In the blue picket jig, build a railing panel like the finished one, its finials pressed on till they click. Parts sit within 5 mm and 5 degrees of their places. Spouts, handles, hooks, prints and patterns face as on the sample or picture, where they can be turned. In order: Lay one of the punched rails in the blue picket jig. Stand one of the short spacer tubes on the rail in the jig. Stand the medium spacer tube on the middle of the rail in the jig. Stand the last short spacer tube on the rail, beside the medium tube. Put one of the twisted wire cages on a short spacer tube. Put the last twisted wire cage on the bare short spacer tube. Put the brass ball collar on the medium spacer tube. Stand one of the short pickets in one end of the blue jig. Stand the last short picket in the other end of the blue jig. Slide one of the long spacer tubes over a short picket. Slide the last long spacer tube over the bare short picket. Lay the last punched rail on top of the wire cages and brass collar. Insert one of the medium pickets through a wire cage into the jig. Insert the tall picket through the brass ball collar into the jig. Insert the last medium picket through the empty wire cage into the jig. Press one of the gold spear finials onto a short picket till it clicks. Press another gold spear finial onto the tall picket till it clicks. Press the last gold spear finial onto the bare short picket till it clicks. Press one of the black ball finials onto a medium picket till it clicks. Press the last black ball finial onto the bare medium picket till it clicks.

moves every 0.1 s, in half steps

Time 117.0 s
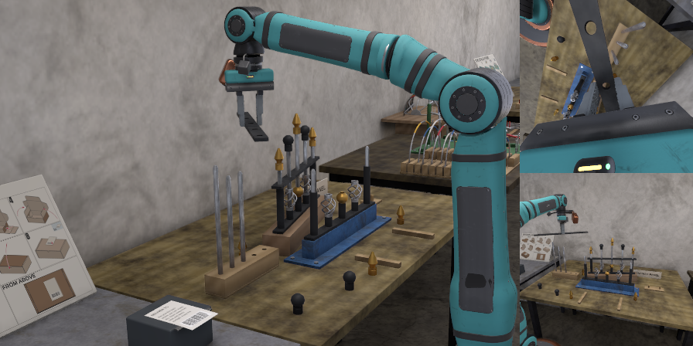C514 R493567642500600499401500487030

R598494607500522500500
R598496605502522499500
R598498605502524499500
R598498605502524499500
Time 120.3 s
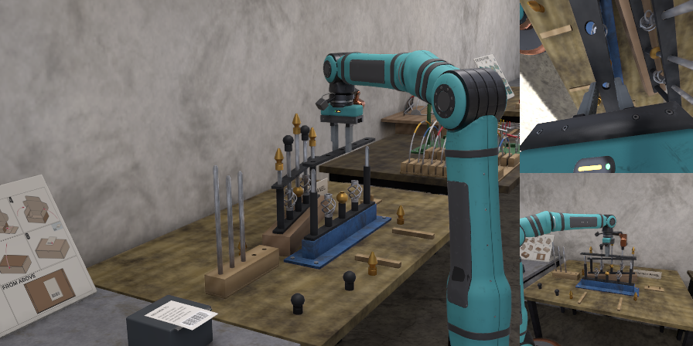C514 R556599712500600500416500554030

R501518497
R501528497
R499528498
R499530496500502500500
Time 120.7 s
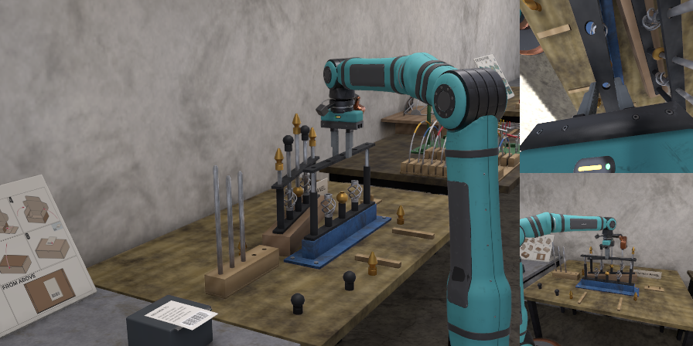C514 R556604712500600500416500554030

R499536496
R500544496
R501548497
R501546497
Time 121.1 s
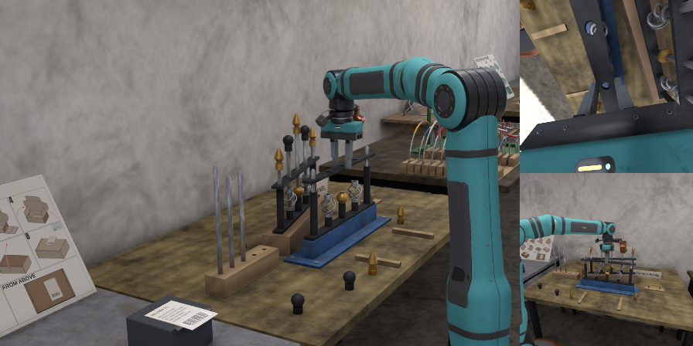C514 R556612712500600499416501555030

R501538497
R500524496
R499510496
R499500496
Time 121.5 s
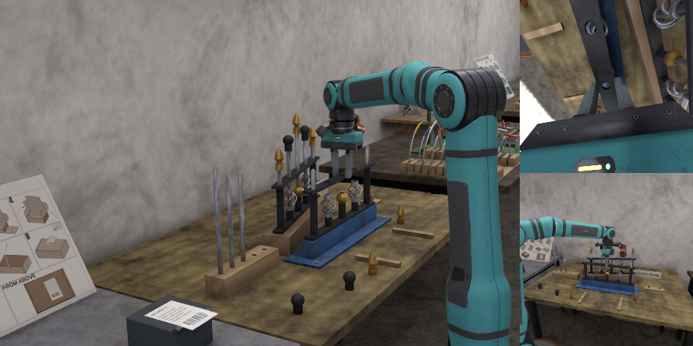C514 R556618712500600499416500555030

hold
hold
R501502497500500500514
hold
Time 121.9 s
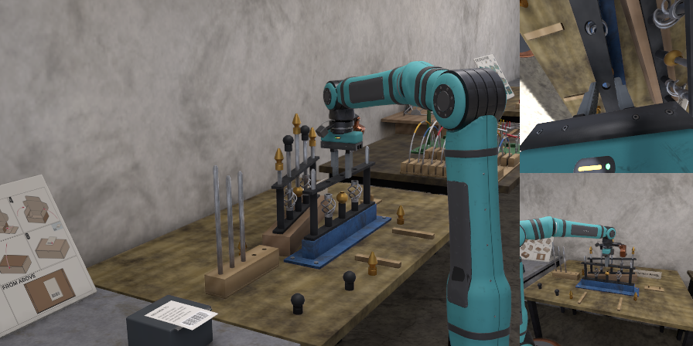C514 R555618712500600499416501555030

hold
hold
R499496498
R499480496
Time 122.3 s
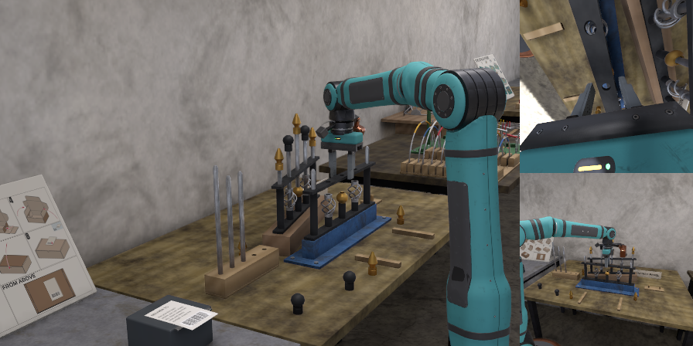C514 R556619712500600499416501555044

R499456496
R490424487
R478400472500500500486
R455396451
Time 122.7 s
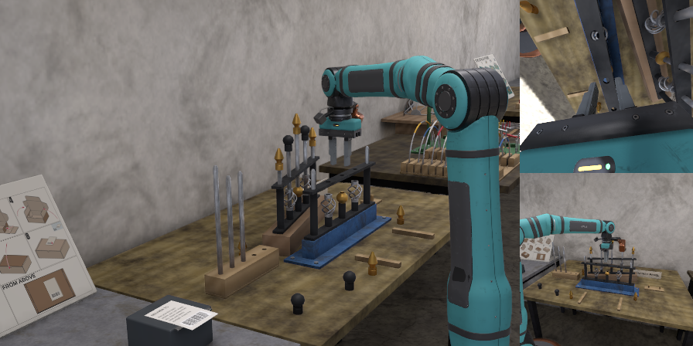C514 R553606709500600499416501555030

R435410429
R419432414
R410448404
R406456399
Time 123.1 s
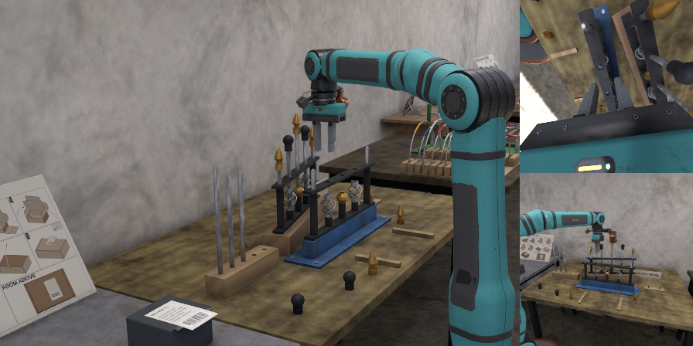C514 R540595696501600500416501555030

R406460398
R406462398
R406462399
R406462399
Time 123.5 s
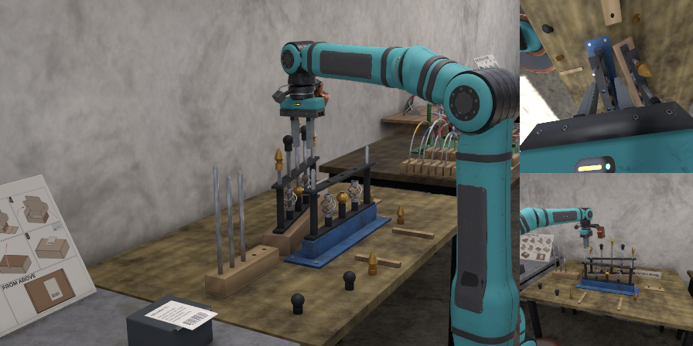C514 R524589679501600500416501555030

R405462400501498502500
R406462398
R406462398
R406462398
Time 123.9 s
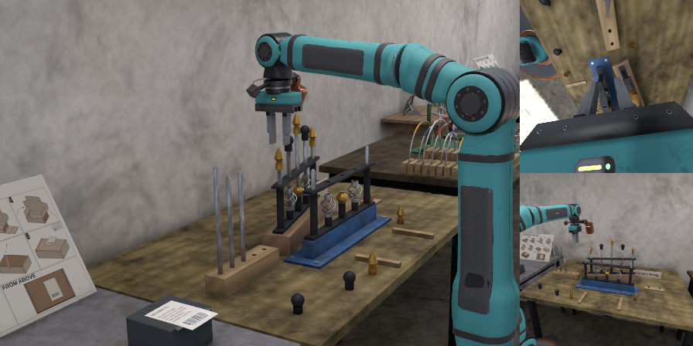C514 R511583664501600500416500554030

R405462400
R405464400
R405464400
R406474399
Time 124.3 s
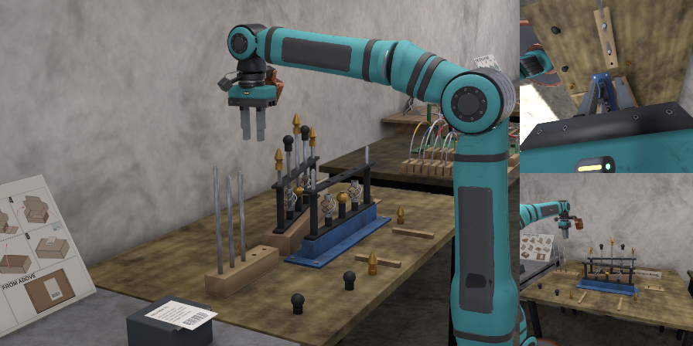C514 R493577645500600501416500554030

R406488399
R421522415
R441562437
R466580464
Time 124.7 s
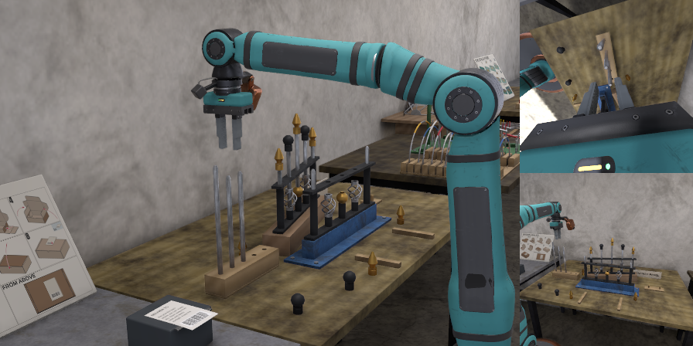C514 R480581632501600500416500554030

R485574484
R498548494
R502526499
hold
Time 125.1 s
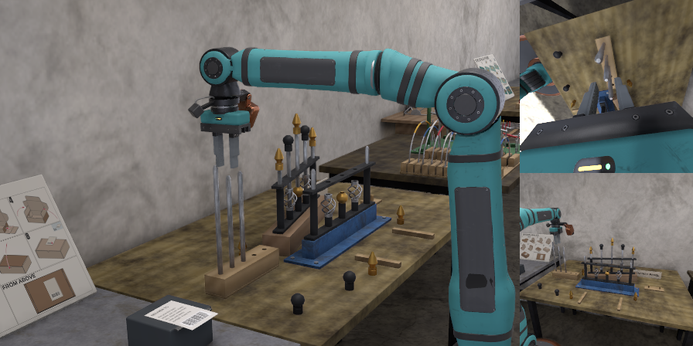C514 R479590631500600500416500554030

hold
R502498499
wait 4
R504498500
hold
hold
hold
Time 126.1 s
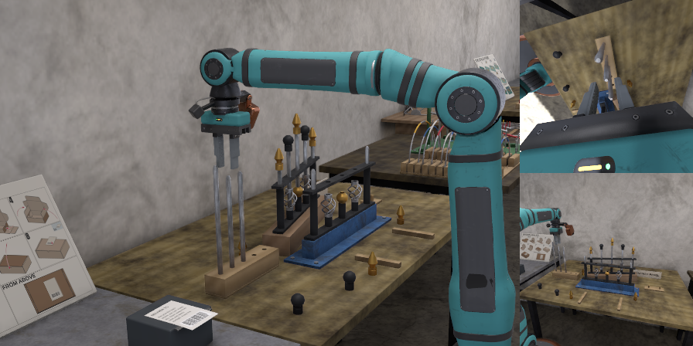C514 R479590631500600500416500554030

R504516500
R505536502
R505556502
R504562500
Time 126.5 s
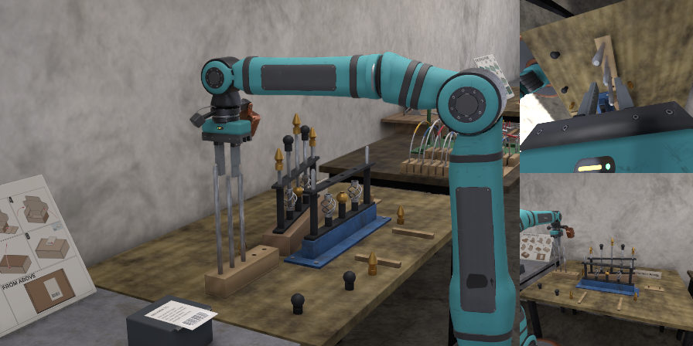C514 R479597631500600500416500554030

R504556499
R502544499
R502526499
R502512499
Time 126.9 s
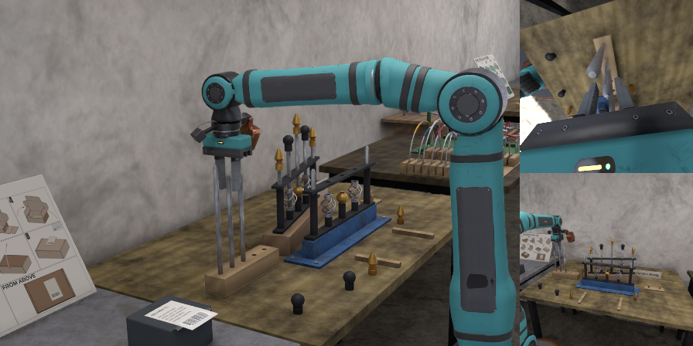C514 R479604631500600500416500554030

hold
hold
hold
R503498501500500500470
hold
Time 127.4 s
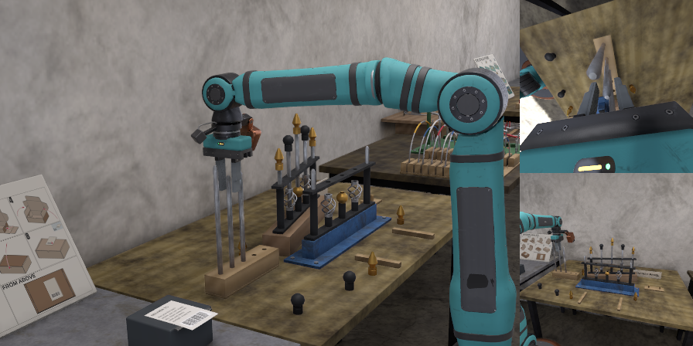C514 R479604631500600500416500554020

hold
R502498499
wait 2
R502476499
R502452499
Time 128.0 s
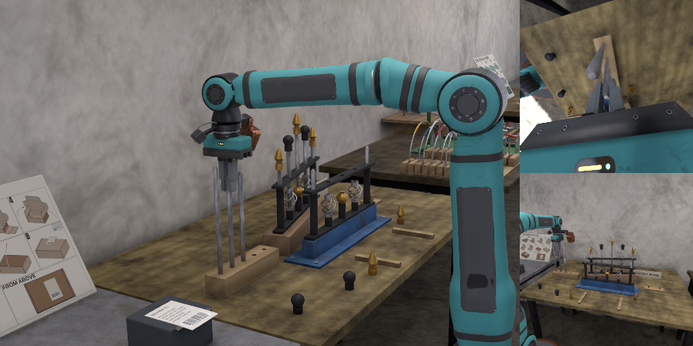C514 R479604631500600500416500554011

R504426499
R506410500501498502500
R515396500500492500500
R531386503500484500500
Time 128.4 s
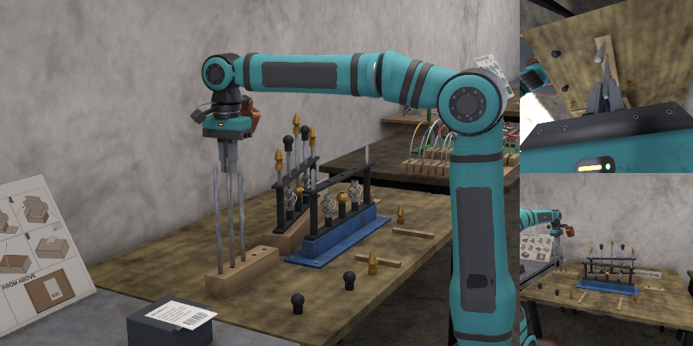C514 R480593631500600500416500554011

R559388507500478500500
R587400508501476502500
R614418511501478502500
R625434513500478500500
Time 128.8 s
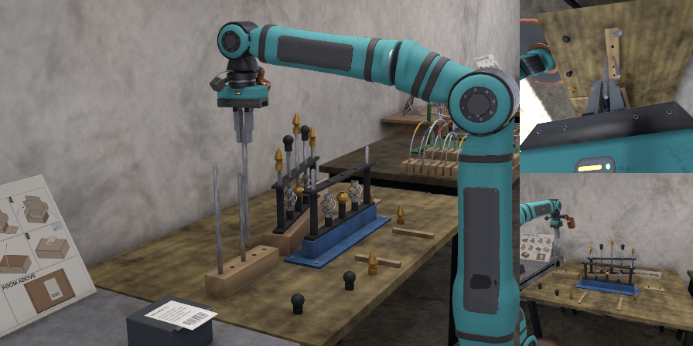C514 R492574632500600500409500542011

R633444514500478500500
R632448519500478500500
R631448526500478500500
R625446539500478500500
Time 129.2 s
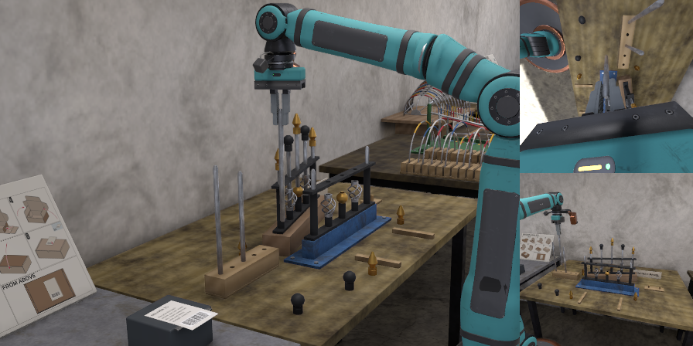C514 R514565636500600500405500530011

R616442555502476499500
R605440570502476499500
R591440589502476499500
R575442602500476500500
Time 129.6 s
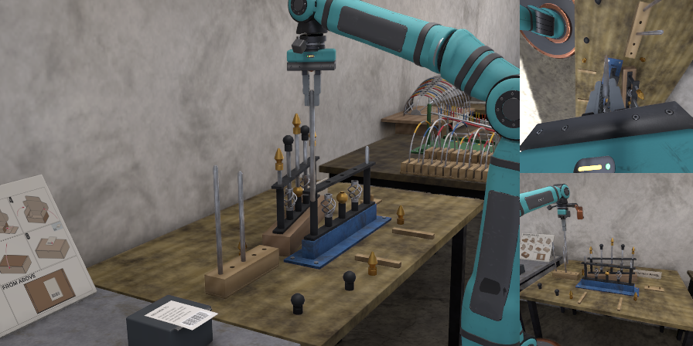C514 R530557644500600500402500518011

R557444617500476500500
R542446623500476500500
R532448629502478499500
R524452632502478499500
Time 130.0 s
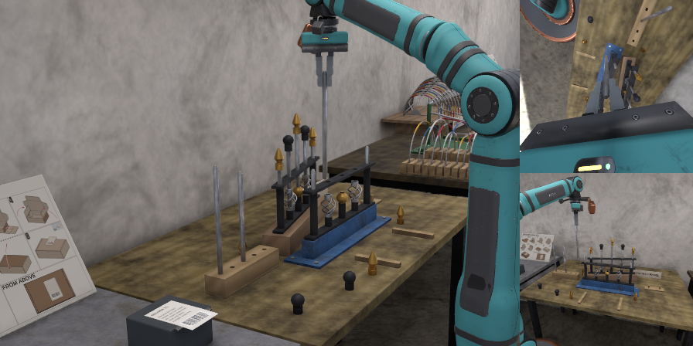C514 R540547666500600500400500502011

R521460634502478499500
R520476632500476500500
R517516609500474500500
R515552580500474500500
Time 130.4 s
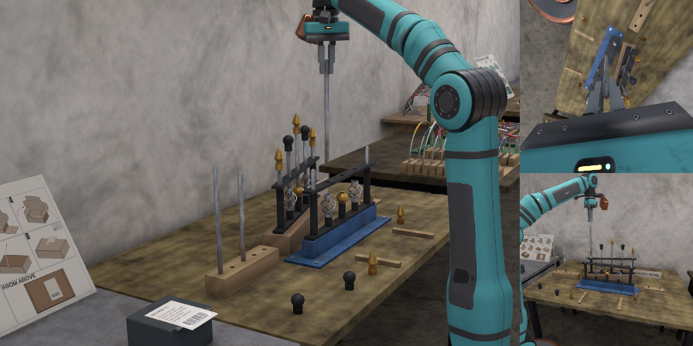C514 R543542686500600500400500491011

R509568544500480500500
R505560517502488499500
R501538504
R501518497
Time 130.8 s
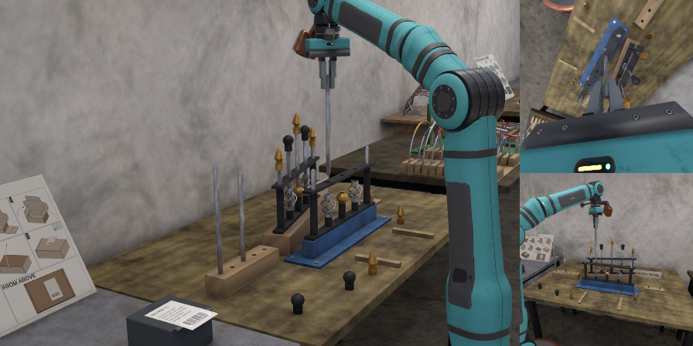C514 R544553694500600500402500480011

R499506496
hold
hold
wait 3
R500496496
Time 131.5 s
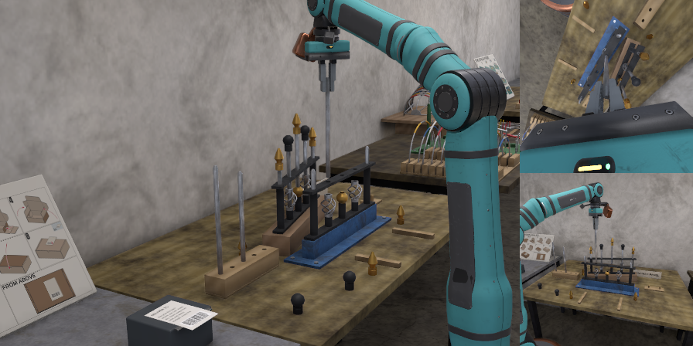C514 R544554694500600500402500480011

hold
hold
R499510496
R499524496
R499538496
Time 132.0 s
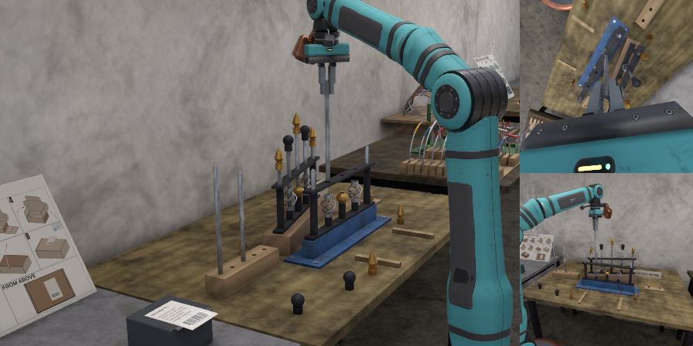C514 R544557694500600500402500480011

R500546496
R500550496
R500552496
R500552496
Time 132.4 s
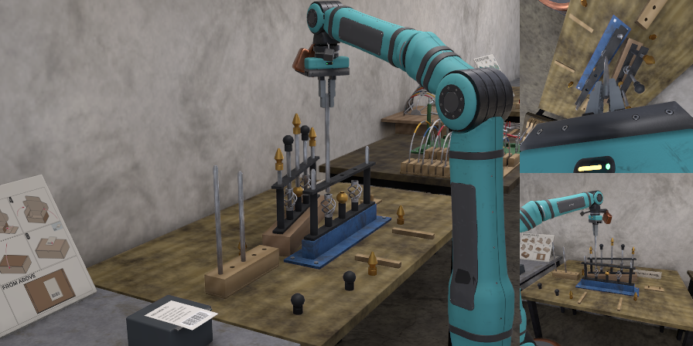C514 R544566694500600500402500480011

R500550496
R501548497
R501548497
R501546497
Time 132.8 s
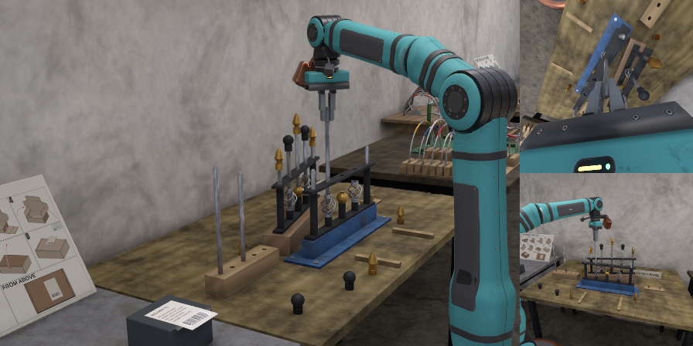C514 R544575694500600500402500480011

R503544497
R501540497
R501536497
R501524497
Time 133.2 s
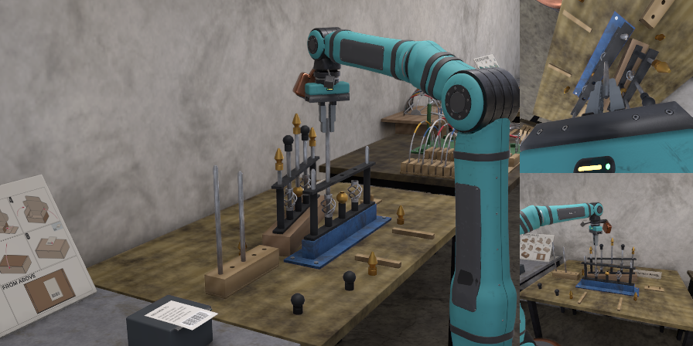C514 R544583694500600500402500480011

R500514496
hold
hold
hold
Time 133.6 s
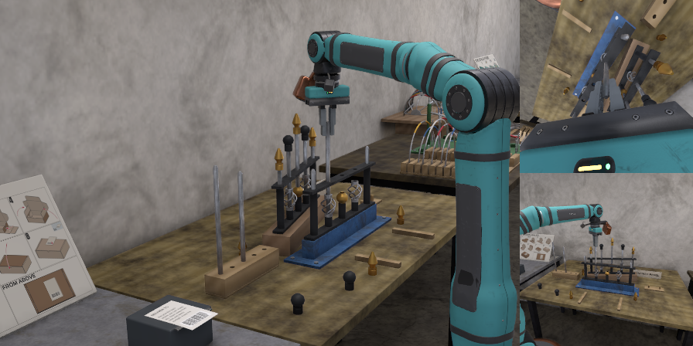C514 R544584694500600500402500480011

R501512497498500501500
R500526500
R502536499
R501536497
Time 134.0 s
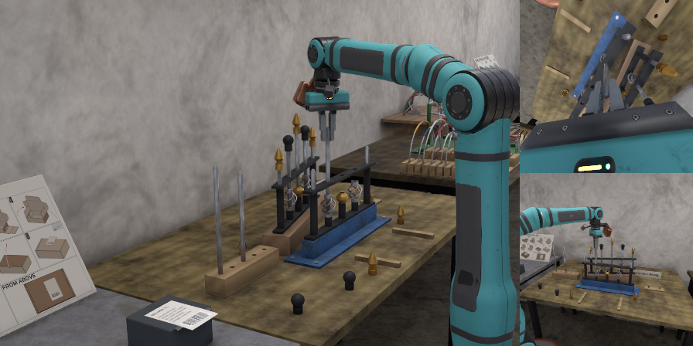C514 R544589694500600500402500480011

R501534497
R501536497
R499544498
R501550497
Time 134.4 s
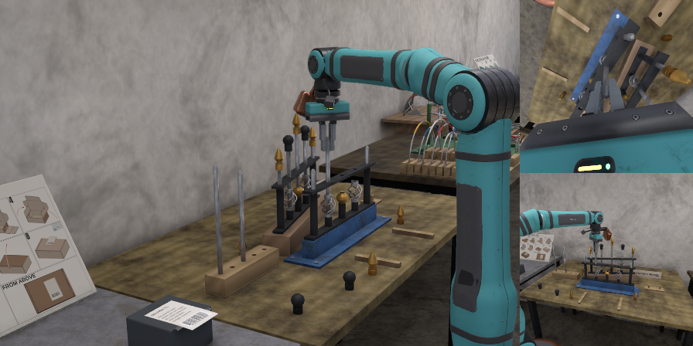C514 R544595694500600500402500480011

R501550497
R501544497
R501530497
R501516497
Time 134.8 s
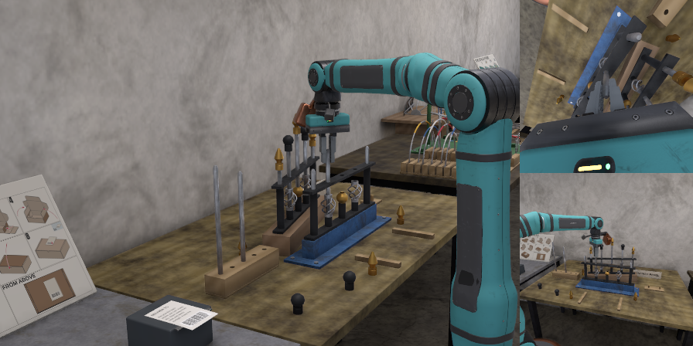C514 R544604694500600500402500480011

hold
hold
hold
R499498498500500500515
hold
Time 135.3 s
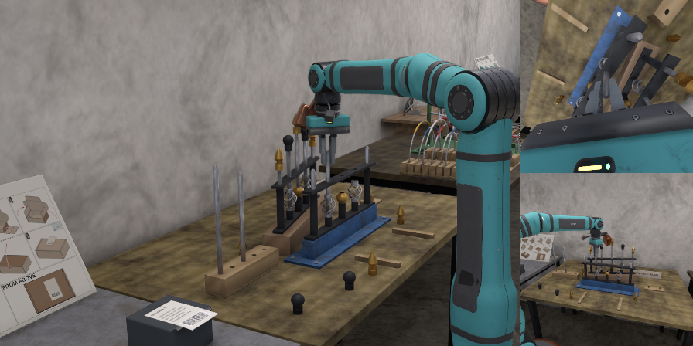C514 R544604694500600500402500480013

hold
hold
R501486497
R501464497
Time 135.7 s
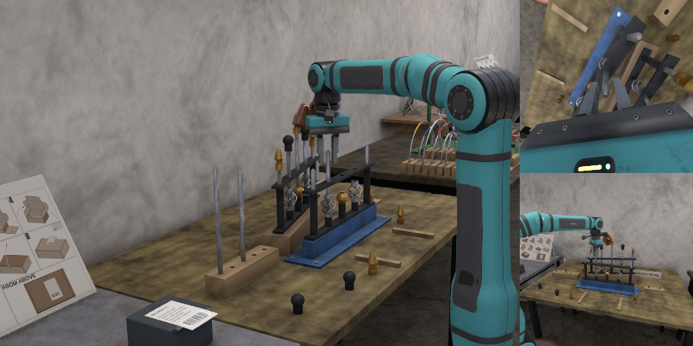C514 R544604694500600499402500480026

R500432496
R497400493
R484384482
R466384464
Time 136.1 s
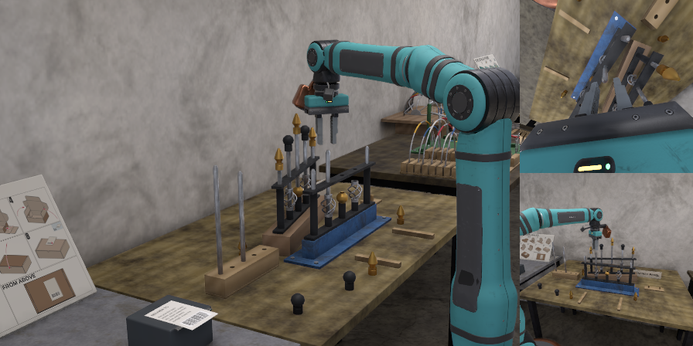C514 R543587693500600500402500480026

R444402440500500500504
R425428420
R414452407
R408468403
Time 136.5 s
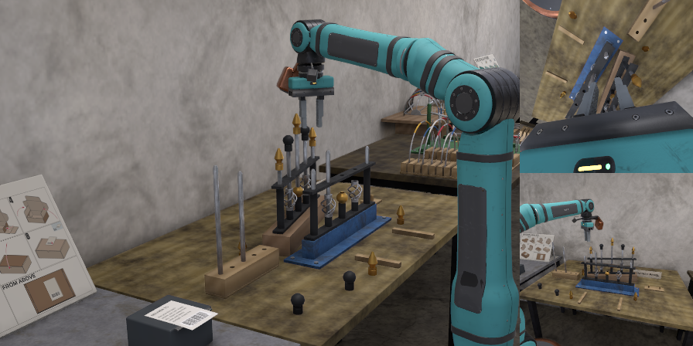C514 R530576680500600500402500480030

R405474400
R405476400
R405476400
R405476400
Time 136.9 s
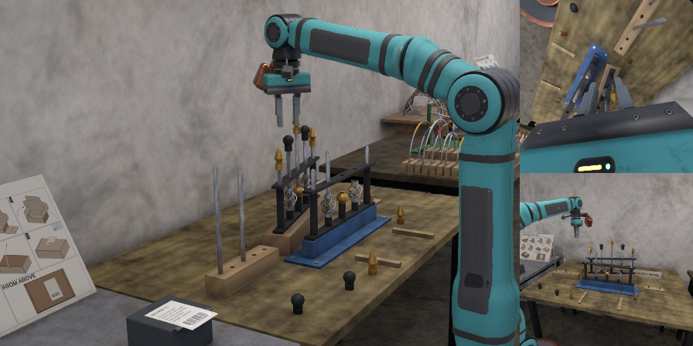C514 R514572664500600500402500480030

R405478400
R405478400
R405478400
R405476400
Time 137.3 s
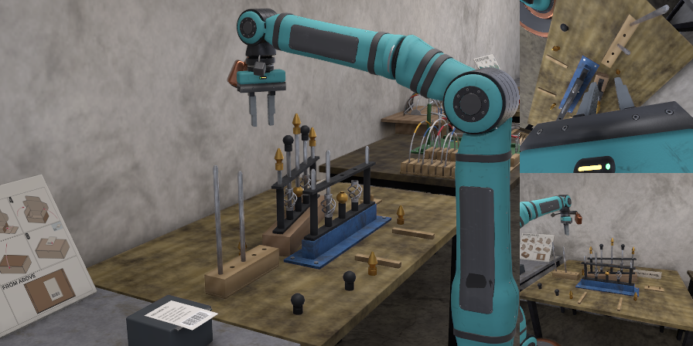C514 R498568647500600500402500480030

R405476400
R405478400
R405488402
R408506403
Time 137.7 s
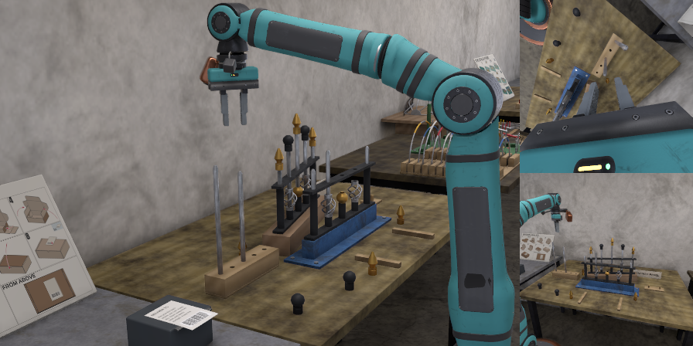C514 R482565631500600500402500480030

R420536418
R442568439
R466582464
R487574484
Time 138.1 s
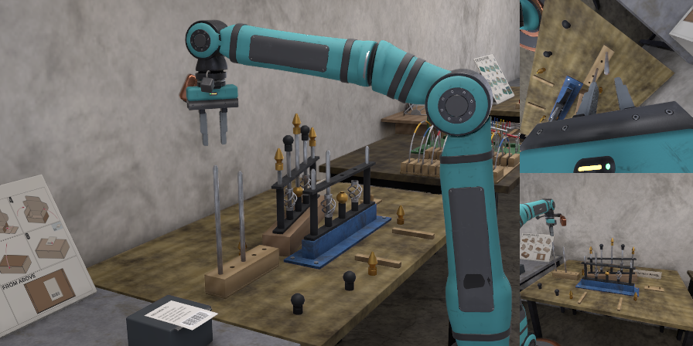C514 R473574621500600500402500480030

R498550494
R502526499
R503512501
R503502501
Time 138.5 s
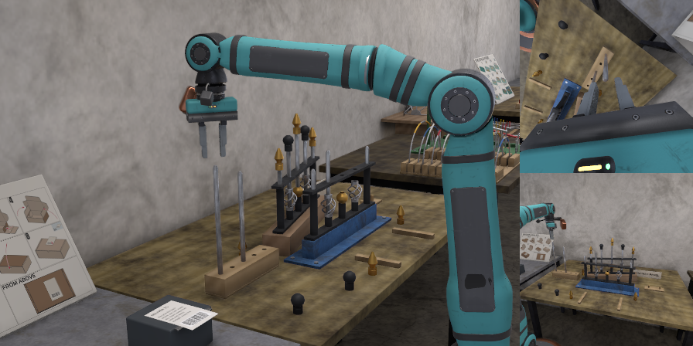C514 R472581620500600500402500480030

hold
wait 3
R504498500
R505498502
hold
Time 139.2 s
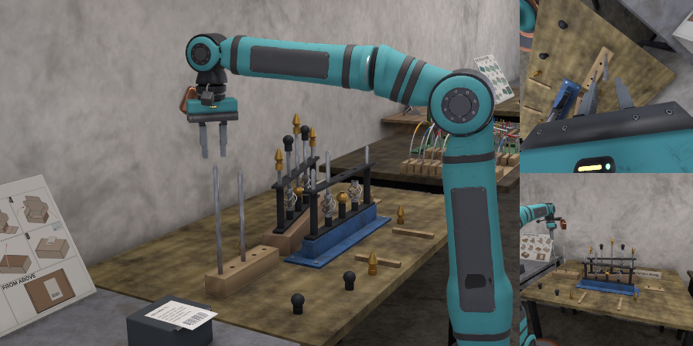C514 R472581621500600500402500480030

hold
hold
R504514500
R505532502
R505550502
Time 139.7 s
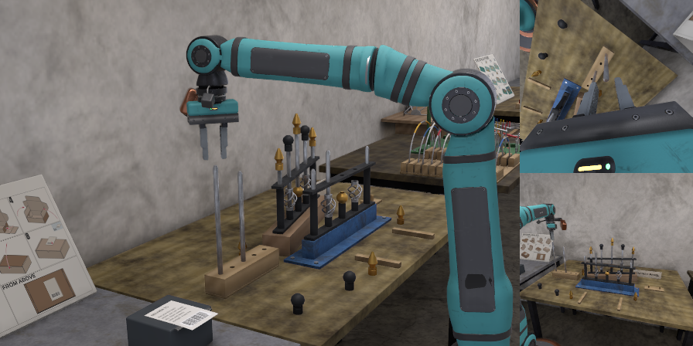C514 R472582621500600500402500480030

R504558500
R504560499
R504560499
R504550499
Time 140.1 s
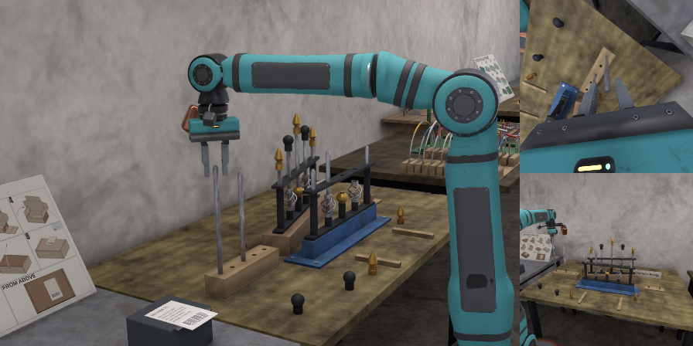C514 R473592621500600500402500480030

R502536499
R502520499
R503510501
R503504501
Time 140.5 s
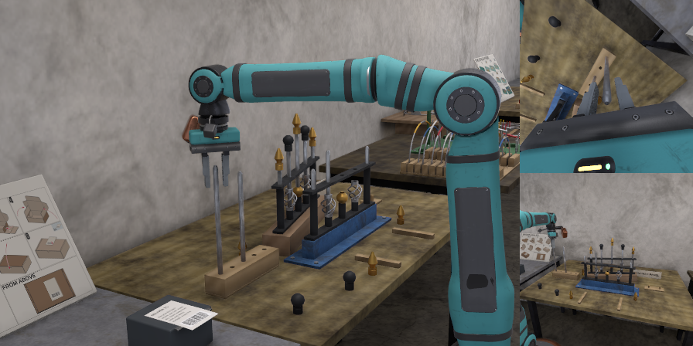C514 R473599621500600500402500480030

hold
hold
R502496499500500500470
hold
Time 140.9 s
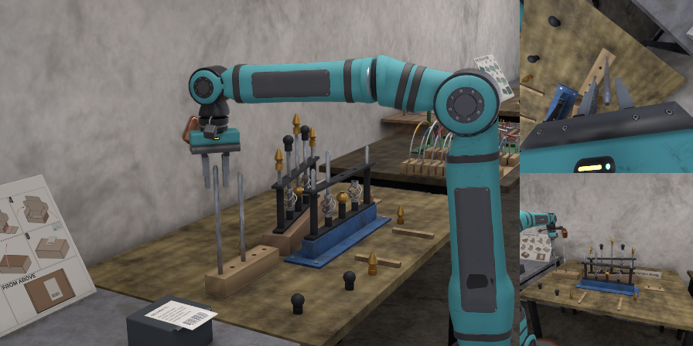C514 R473599621500600500402500480030

hold
hold
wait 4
R504476499
R504452499
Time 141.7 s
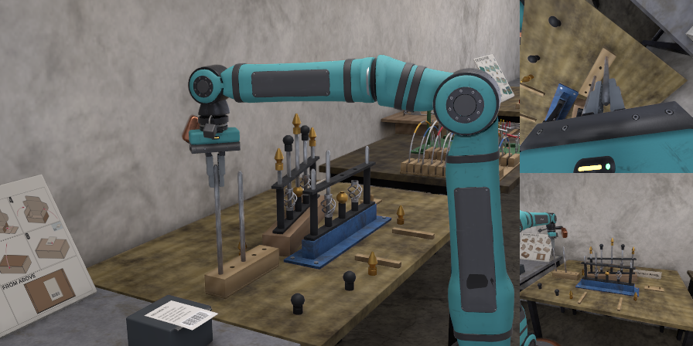C514 R473598621500600500402500480011

R502426499
R505412502
R514398507
R530388516
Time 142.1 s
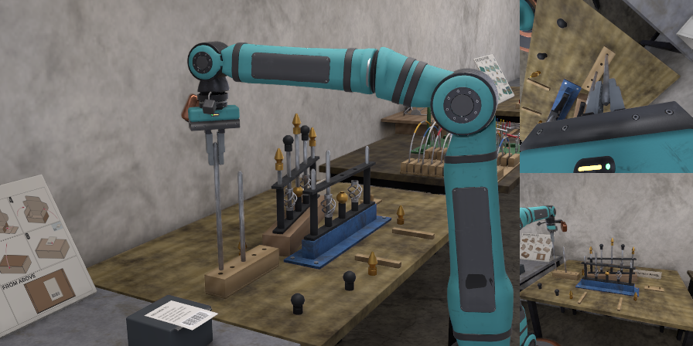C514 R473586621500600500402500480011

R559392528
R584408544
R606434555
R617452561
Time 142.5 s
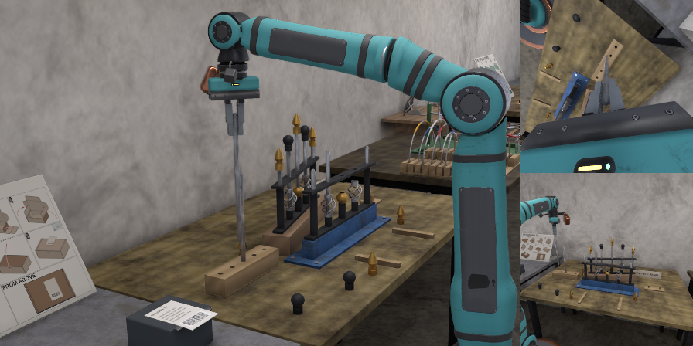C514 R485570628500600499402500480011

R622462564
R623466565
R623468567
R623468567
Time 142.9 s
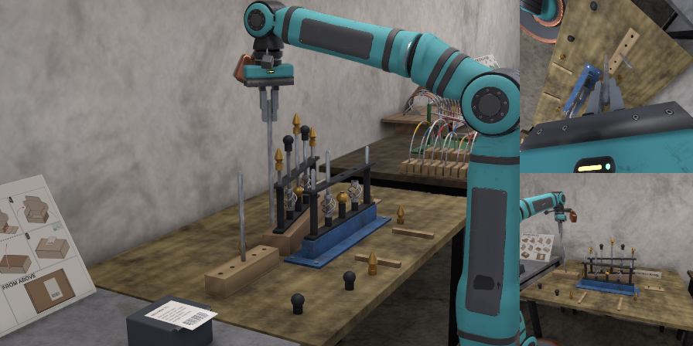C514 R505565639500600499402500480011

R623468565
R623468565
R623468565
R623468565
